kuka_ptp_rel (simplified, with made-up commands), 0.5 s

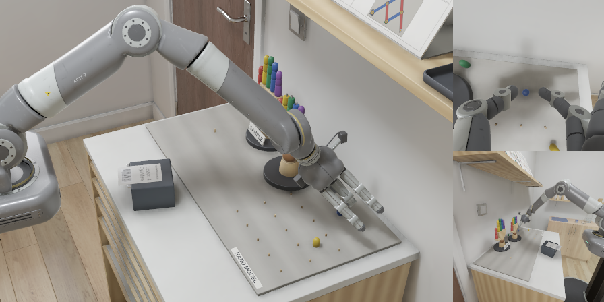R joints 2 53 -26 82 61 34 5, 827 -201 84, 57 1 -82, 10 -99 6, 36, tips 0 -31 175, 30 124 157, 0 29 178, -30 124 157. Torso joints 735. Base. Camera 99 -1262 1127, 30 75 -59, 93 -37 0

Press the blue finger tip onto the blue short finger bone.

PTP_REL {A1 1.84, A2 2.22, A3 2.58, A4 -0.91, A5 2.58, A6 -1.55, A7 -2.96}
GRIP(26.1)
SET_thumb({thumb_x 0.0, thumb_y 4.5, thumb_z 1.1})
SET_middle({middle_x 0.0, middle_y -6.2, middle_z -0.1})
